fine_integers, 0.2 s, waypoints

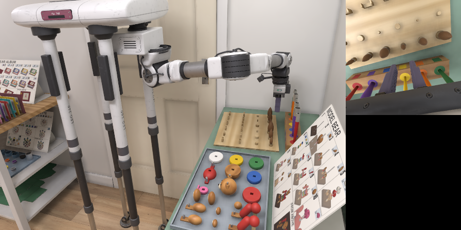R 732 213 115, 1 1 -100, 1 100 1, 27. Base. Camera 685 -1002 615, -33 85 -41, 94 33 -6
73193,21276,11520,182,31331,148,2736,0,0,0

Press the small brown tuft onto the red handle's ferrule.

71265,21830,8320,172,31358,167,2736,8,0,-1
